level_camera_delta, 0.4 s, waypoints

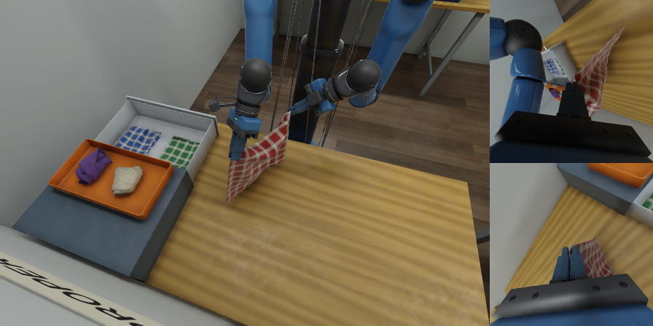R -50 562 386, -28 83 -49, -48 32 82, 6. L 132 566 556, -72 68 14, 36 54 -76, 2. Base. Camera 885, -3 84 54, 100 4 0

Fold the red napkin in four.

R498502501503496504498 L497501505502500499502 B500500500
